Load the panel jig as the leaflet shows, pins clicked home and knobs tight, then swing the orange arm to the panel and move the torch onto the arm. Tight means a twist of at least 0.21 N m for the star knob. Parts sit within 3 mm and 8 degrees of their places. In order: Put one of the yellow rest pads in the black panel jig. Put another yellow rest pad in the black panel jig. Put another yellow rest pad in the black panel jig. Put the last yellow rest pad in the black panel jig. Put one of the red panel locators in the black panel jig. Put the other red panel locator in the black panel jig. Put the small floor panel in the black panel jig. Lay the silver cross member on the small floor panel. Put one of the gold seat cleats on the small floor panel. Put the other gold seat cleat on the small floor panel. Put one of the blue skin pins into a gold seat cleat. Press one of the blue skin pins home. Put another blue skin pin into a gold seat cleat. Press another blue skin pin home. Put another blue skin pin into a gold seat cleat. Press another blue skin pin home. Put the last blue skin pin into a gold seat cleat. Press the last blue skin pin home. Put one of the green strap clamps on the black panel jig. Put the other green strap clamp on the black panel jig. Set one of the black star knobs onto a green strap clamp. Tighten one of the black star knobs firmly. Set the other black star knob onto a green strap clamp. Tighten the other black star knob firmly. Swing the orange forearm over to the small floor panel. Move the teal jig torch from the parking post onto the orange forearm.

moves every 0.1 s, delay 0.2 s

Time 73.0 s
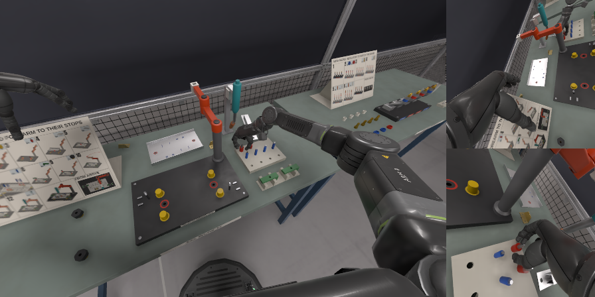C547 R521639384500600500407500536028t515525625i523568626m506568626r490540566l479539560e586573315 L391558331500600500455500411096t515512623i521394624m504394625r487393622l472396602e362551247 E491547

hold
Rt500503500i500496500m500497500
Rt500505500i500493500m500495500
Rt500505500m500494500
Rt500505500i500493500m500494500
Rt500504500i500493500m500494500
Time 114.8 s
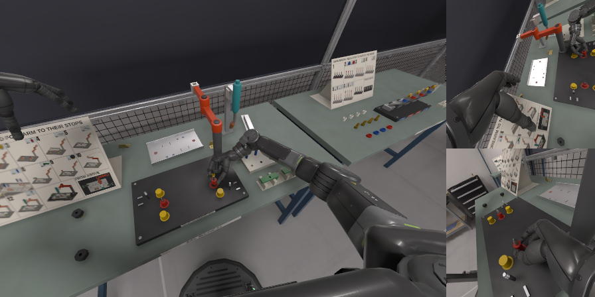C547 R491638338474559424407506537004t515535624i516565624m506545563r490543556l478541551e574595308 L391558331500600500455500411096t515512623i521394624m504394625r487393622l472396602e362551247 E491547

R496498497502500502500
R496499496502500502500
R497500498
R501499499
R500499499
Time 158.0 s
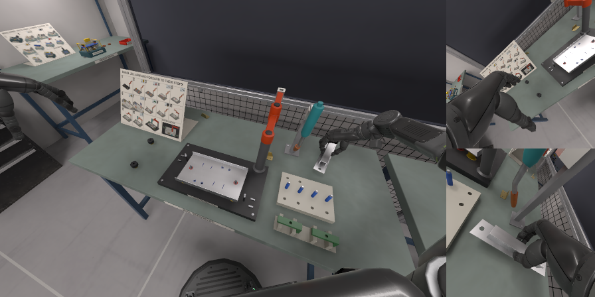C547 R615629369500600500421500561020t515529624i523564626m506564625r490542557l478542551e622558286 L391558331500600500455500411096t515512623i521394624m504394625r487393622l472396602e362551247 E491547

R499440499e504484494
R498439498e503486496
R496440498500499500500e500486499
R491441495500497500500e499484500
R484444492500493500500
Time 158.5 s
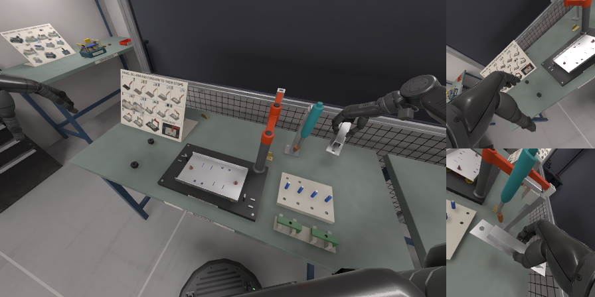C547 R615600369500600500421500561020t515529624i523564626m506564625r490542556l478542551e624549281 L391558331500600500455500411096t515512623i521394624m504394625r487393622l472396602e362551247 E491547

R475447488500489500500
R468451485500485500500
R463456482499483500500
R460460481499482500500
R456465480500482500500
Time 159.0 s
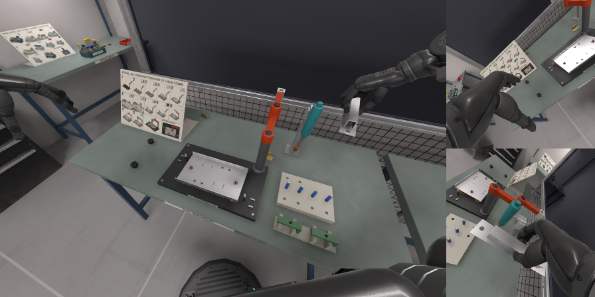C547 R605572365500600501413500549020t515529624i523564626m505564625r490542556l478542551e624542282 L391558331500600500455500411096t515512623i521394624m504394625r487393622l472396602e362551247 E491547

R453470481500482500500
R451479482500482500500e493490509
R451487485499481501500t502528490i498484495m500487495e491491511
R454495488499481501500
R459502491499480500500
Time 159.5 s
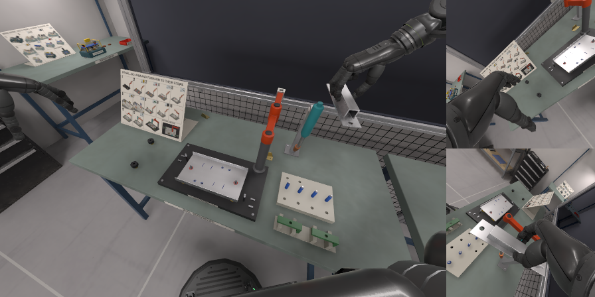C547 R583557356500600501402500519020t515529624i523564626m505564625r490542556l478542551e621538286 L391558331500600500455500411096t515512623i521394624m504394625r487393622l472396602e362551247 E491547

R461507493500480500500
R460510493500480501500
R457515493500480501500e484500519
R453518493500480500500e481500521
R451519493500480500500e477501524
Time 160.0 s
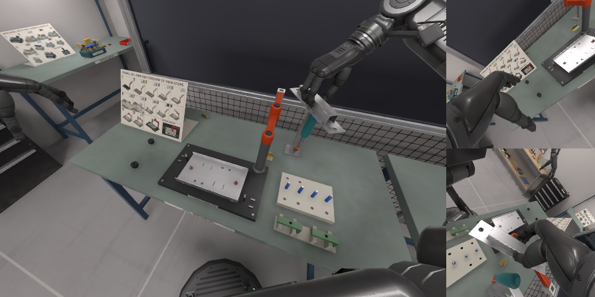C547 R562558352500600500401500484020t514529624i524564626m506564625r490542556l478542551e615536294 L391558331500600500455500411096t515512623i521394624m504394625r487393622l472396602e362551247 E491547

R452518493500480500500e475502524
R455517493500480501500
R458515494500480501500
R463513494500480500500
R465510495500481500500
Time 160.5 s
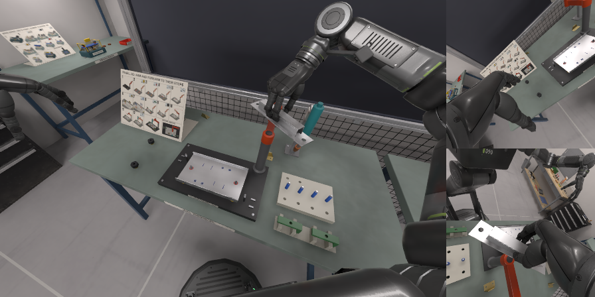C547 R538568349500600500413500450020t514529624i524564626m506564625r490542556l478542551e603537306 L391558331500600500455500411096t515512623i521394624m504394625r487393622l472396602e362551247 E491547

R458509494500482501500e463500521
R450509494501483501500e457499521
R444507493501483500500e449500521
R444506493500483500500e444501519
R448509493500482500500e443501515
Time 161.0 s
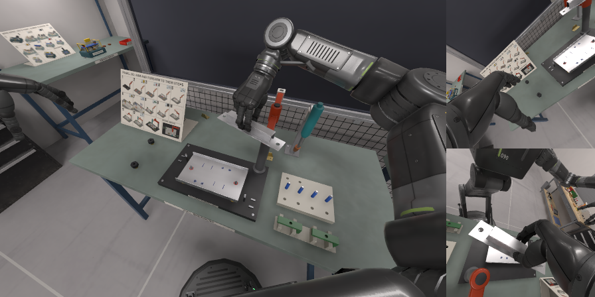C547 R516575347500600500434500425020t514529624i524564626m506564625r490542556l478542551e585538318 L391558331500600500455500411096t515512623i521394624m504394625r487393622l472396602e362551247 E491547

R455517494500482500500
R466531496501486500500
R478542497501491501500
R490551498e487524503
R498555499e494526502
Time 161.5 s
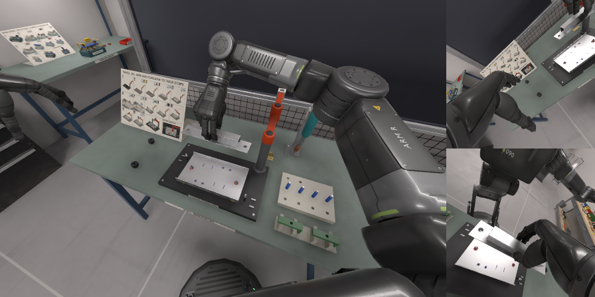C547 R491583344501600499459500409020t514529624i524563626m506564625r490542556l478542551e560541325 L392558331500600500455500411096t515512623i521394624m504394625r487393622l472396602e363551247 E491547

R501556500e496527501
R501555499e497529499
R501547499e495525499
R501539499e495522498
R501531499e495517498
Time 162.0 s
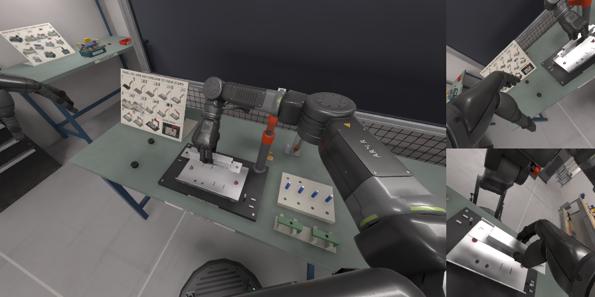C547 R488611344500600500463500407020t514529624i524563626m506564625r490542556l478542551e556555325 L392558331500600500455500411096t515512623i521394624m504394625r487393622l472396602e362551247 E491547

R501523499t504528489e496513498
R502511499e496507500
R501503499500500500500e497501500
R501498499
hold
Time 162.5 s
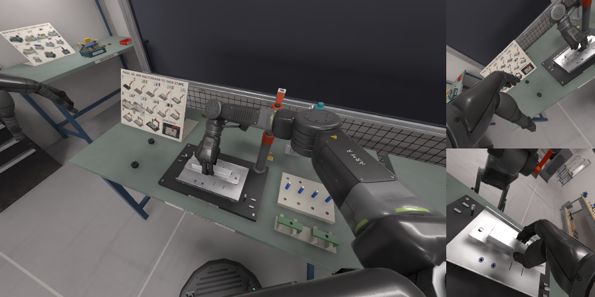C547 R488627344500600500463500407020t514529624i524564626m506564625r490542556l478542551e554564324 L392558331500600500455500411096t515512623i521394624m504394625r487393622l472396602e363551247 E491547

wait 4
R502499499
hold
R502499499
hold
hold
R502498498500500499500
R502499498501501498500
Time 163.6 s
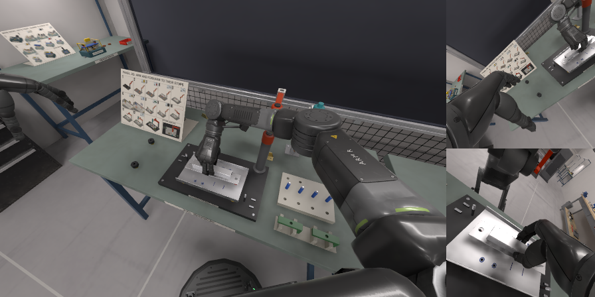C547 R488627344500600500463500407020t514529624i524564626m506564625r490542556l478542551e554563324 L392558331500600500455500411096t515512623i521394624m504394625r487393622l472396602e363551247 E491547

R502501498501501498500
R501503499
R501504499
R501504499
R501504499
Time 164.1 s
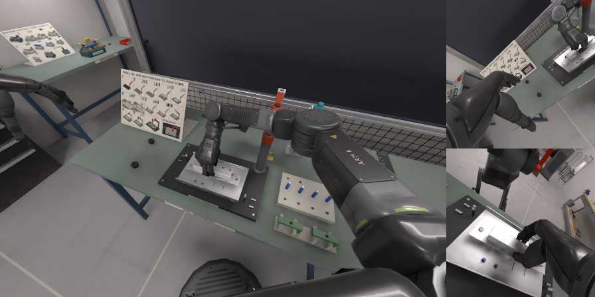C547 R488628344502600500462501408020t514529624i524564626m506564625r490542556l478542551e554563324 L392558331500600500455500411096t515512623i521394624m504394625r487393622l472396602e363551247 E491547

R501504499
R501504499
R501504499
R501504499
R501504499
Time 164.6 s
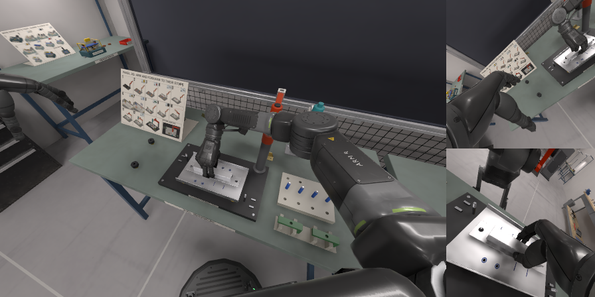C547 R488631344502600500462501408020t515529624i524564626m506564625r490542556l478542551e553565324 L392558331500600500455500411096t515512623i521394624m504394625r487393622l472396602e363551247 E491547

R501504499
R501504499t505528490i498484494
R501503499
R501498499
hold
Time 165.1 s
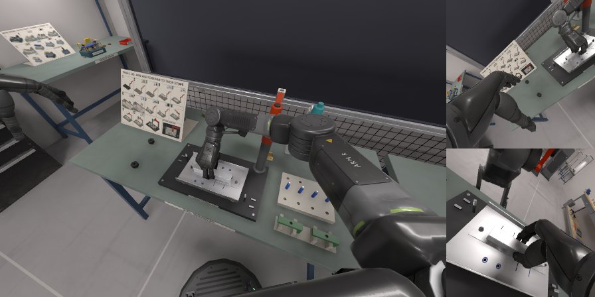C547 R488633344502600500462501408020t515528624i524563626m506564625r490542556l478542551e553566324 L392558331500600500455500411096t515512623i521394624m504394625r487393622l472396602e363551247 E491547

hold
hold
hold
hold
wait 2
Li501500500r500511501l500502501
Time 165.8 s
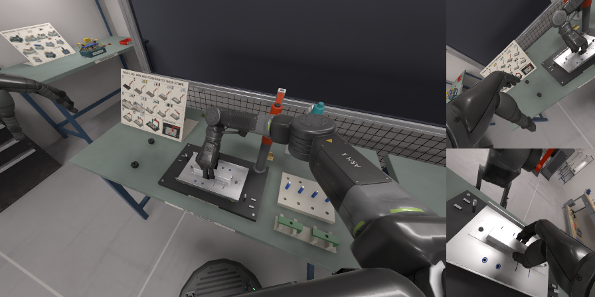C547 R488633344502600500462501408020t515528624i524563625m506564625r490542556l478542551e553566324 L392558331500600500455500411096t515512623i521394624m504394625r487393622l472396602e363551247 E491547

Li502500500m501500500r500542494l502524507
Li502500500m502500500r502563467l506554496
Lr503550448l507561468
Lr502523457l505538455
Ll501510466
Ll500499484
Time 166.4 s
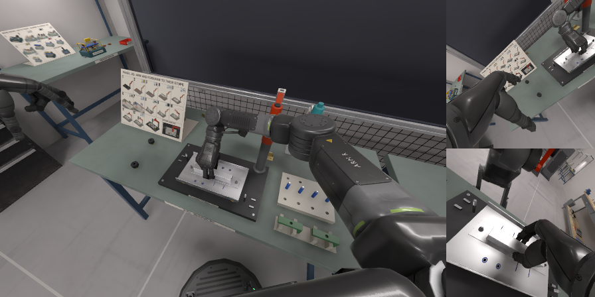C547 R488633344502600500462501408020t515528624i524563625m506564625r490542556l478542551e553566324 L392558331500600500455500411096t515512623i523394624m506394625r490460580l478459586e363551247 E491547

Rt504528490i497485495m500488496 Lr500500498
R501499499t502514496i499493498m500494498 Lr500499496l501500497
Rt500499500i501500500m499500500
Ri500501500m499501500 Lr500500498
Rt500499500i500502500m500502500 Lr500500499
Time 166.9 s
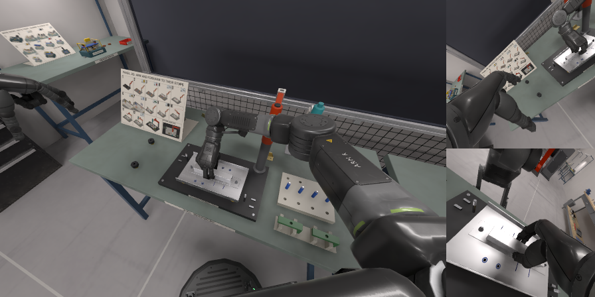C547 R488633344502600500462501408021t515528625i524564626m507564626r490542556l478542551e553566324 L392558331500600500455500411096t515512623i523394624m506394625r490460568l479461560e363551247 E491547

Rt500499500i500502500m500502500
Rt500497500i500503500m500503500
Ri500504500m500503500r500498503l500499503
Rt500499500r500498506
Ri500501500r500498506l501497504
Rt500502500r500500503l501499504
R502498499t500499500i500502500m500503500r500500502l501499504
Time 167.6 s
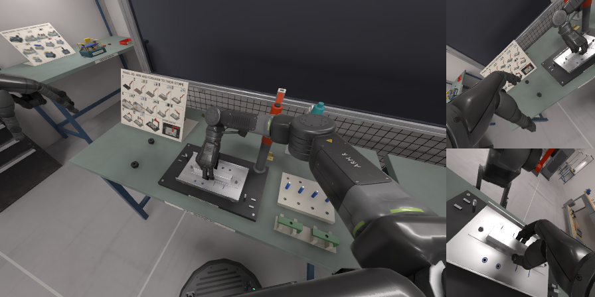C547 R488633344502600500462501408031t515523625i524569626m506569626r490541559l478541553e553566324 L392558331500600500455500411096t515512623i523394624m506394625r490460566l479461560e363551247 E491547

R502496500r500500502
R501490500r500500502l500500502
R501481499r500500502
R505471499500501500500r500500502l500500501
R510463500500502500500
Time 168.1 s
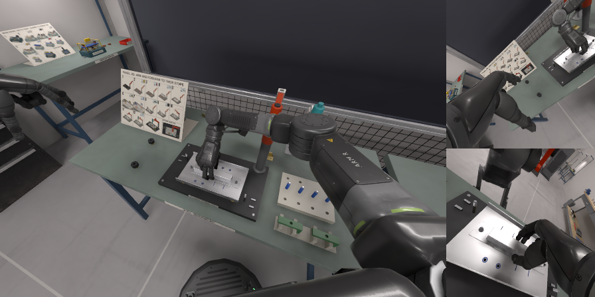C547 R488631344502600500462501408034t515523625i524571626m506572626r490540564l479539558e553566324 L392558331500600500455500411096t515512623i523394624m506394625r490460566l479461560e363551247 E491547

R516462502500510500500e525481501
R520469502500520500500e537481498
R526472504500527500500
R530470504499529501500
R533467505500529501500
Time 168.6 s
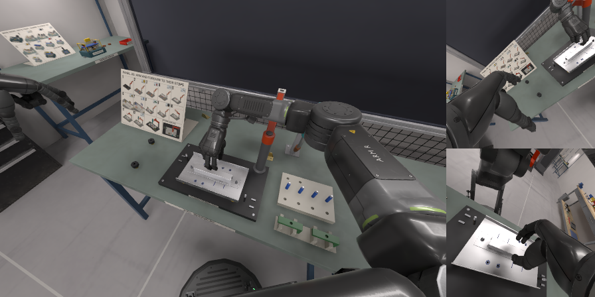C547 R494616345503600501449502414034t515523625i524571626m506572626r490540566l479539559e564557324 L392558331500600500455500411096t515512623i523394624m506394625r490460566l479461560e363551247 E491547

R534467504500529501500
R533467504500529501500e547481480
R533467504500530501500
R533467505500529500500
R532468505500529500500
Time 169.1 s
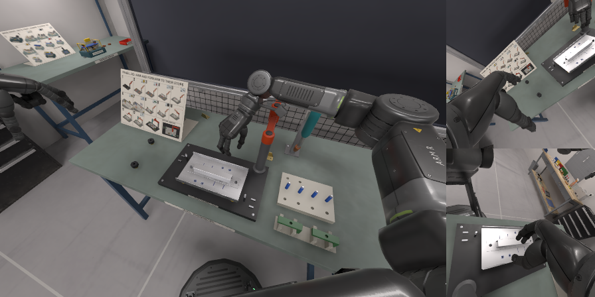C547 R509600347502600500413501450034t515523625i524571626m506572626r490540566l479539559e589549317 L391558331500600500455500411096t515512623i523394624m506394625r490460566l479461560e362551247 E491547

R532468505500529501500
R533468505500529501500
R533468504500529500500e527485473
R532468504500529500500e524484473
R532467504500529500500
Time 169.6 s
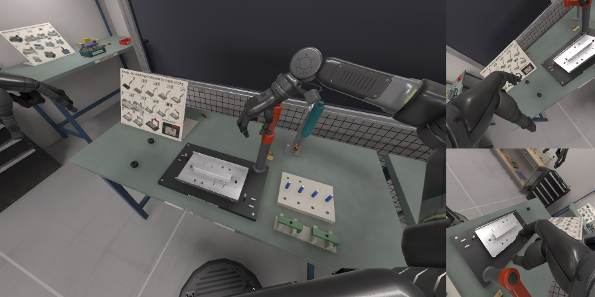C547 R525583350500600499400500500034t515523625i524571626m506572626r490540566l479539559e608542303 L391557331500600500455500411096t515512623i523394624m506394625r490460566l479461560e362551247 E491547

R533467504500529500500
R532467505500529500500
R531468504500528500500
R527473504500524500500
R522478503501520499500
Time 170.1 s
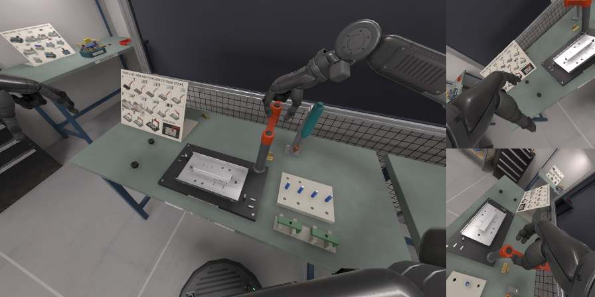C547 R542567353500600500413500550034t515523625i524571626m506572626r490540566l479539559e618536290 L391558331500600500455500411096t515512623i523394624m506394625r490460566l479461560e362551247 E491547

R514485502500513499500
R507492500500506500500
hold
hold
hold
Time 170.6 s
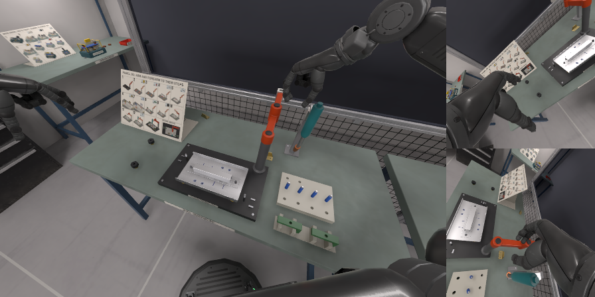C547 R551558354500600500432500573034t515523625i524571626m506572626r490540566l479539559e621535286 L391558331500600500455500411096t515512623i523394624m506394625r490460566l479461560e362551247 E491547

hold
hold
R499500499
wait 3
B500500499
B501501493
B503503483
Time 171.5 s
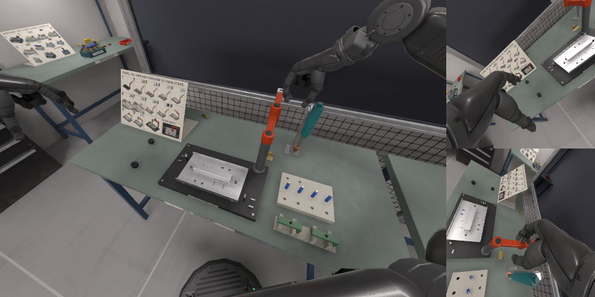C547 R551558354500600500432500573034t515523625i524571626m506572626r490540566l479539559e621535286 L391558331500600500455500411096t515512623i523394624m506394625r490460566l479461560e362551247 E491547

R500499500 B506505471
B508507460
B509508450
B511509441
B513510434
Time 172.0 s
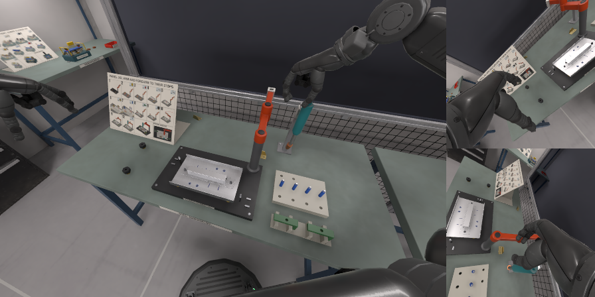C547 R551558354500600500432500573034t515523625i524571626m506572626r490540566l479539559e620535286 L391558331500600501455500411096t515512623i523394624m506394625r490460566l479461560e362551247 E491547

B514511429
B514512424
B515512421
B515512421
B515512421
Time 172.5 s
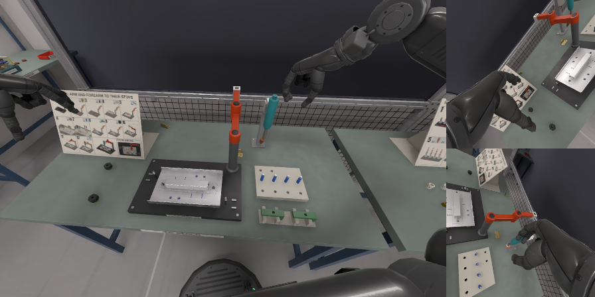C547 R551558354500600500432500573034t515523625i524571626m506572626r490540566l479539559e621535286 L391558331500600500455500411096t515512623i523394624m506394625r490460566l479461560e362551247 E491547

B515512424
B514511430
B512510436
B510509444
B509508453
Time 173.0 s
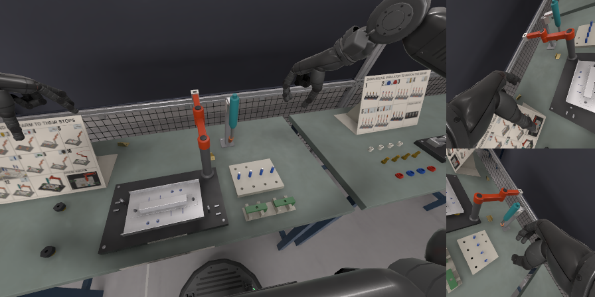C547 R551558354500600500432500573034t515523625i524571626m506572626r490540566l479539559e621535286 L391558331500600500455500411096t515512623i523394624m506394625r490460566l479461560e362551247 E491547

B507506464
B505504475
B502502487
hold
hold
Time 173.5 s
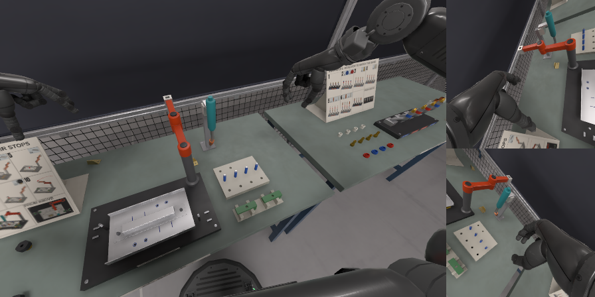C547 R551558354500600500432500573034t515523625i524571626m506572626r490540566l479539559e621535285 L391558331500600500455500411096t515512623i523394624m506394625r490460566l479461560e362551247 E491547

hold
hold
hold
L497505503500498501500t500497501i501506501m500503500
L493511506501496501500t500492501i501511501m500508500
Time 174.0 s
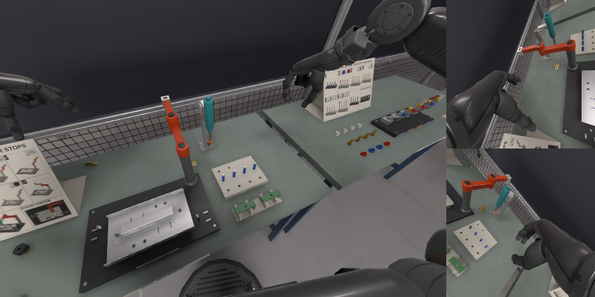C547 R551558354500600500432500573034t515523625i524571626m506572626r490540566l479539559e621535286 L391558331500600500455500411096t515512623i523394624m506394625r490460566l479461560e362551247 E491547

L488522510502494502500t500488501i500514501m500512500
L484531513502492502500t500488500i500512500m500512500
L481536516502488504500t500489500i500511500m500512500
L480535517502485505500t500488500i500511500m500512500
L479536520502484506500t500486500i500512500m500512500
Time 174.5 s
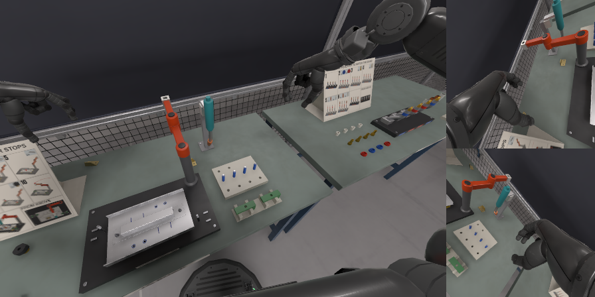C547 R551558354500600500432500573034t515523625i524571626m506572626r490540566l479539559e621535286 L387566335498600502463501407078t515500624i524410626m506406625r490460566l479461560e362553245 E491547

L478539522502484506500t500488500i500512500m500512500
L477541523502483507500t500489500i500507500m500512500
L476542523502483507500t500491500i500506500m500505500
L475542522501483507500t500498500m500505500
L475543522500483507500t500497500m500503500
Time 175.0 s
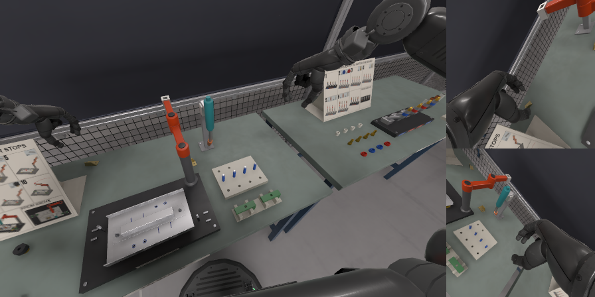C547 R551558354500600500432500573034t515523625i524571626m506572626r490540566l479539559e621535286 L375586346487599503489501401041t515482624i524427626m506425625r490460566l479461560e362558247 E491547

L475543522500484507500t500498499i500503499m500503499l500500499e509513522
L474543522499484506500t501488497i499507498m500506498r500500498l500500498
L474541521499484506500t500499500i500501500m500501500r500500499l500500499
L474543521498484506500t500494499i500502500m500503500r500499499l500500499
L475540519498485506500t499505501i500496501m500498501r500500501l500500501
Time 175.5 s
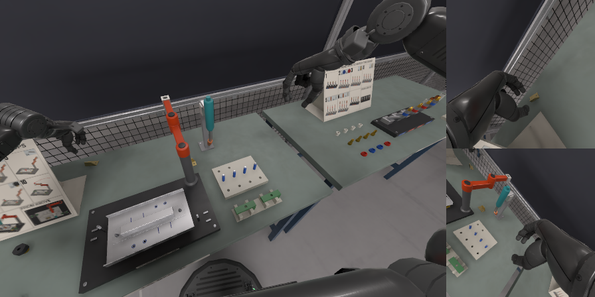C547 R551558354500600500432500573034t515523625i524571626m506572626r490540566l479539559e621535286 L362608357477597497518501402027t515474623i524433625m506431624r490460566l479461559e367565257 E491547

L477538517498486505500r500500501
L482531514499489505500t500504501
L487525511499491504500
L492519506
L496516502500498501500
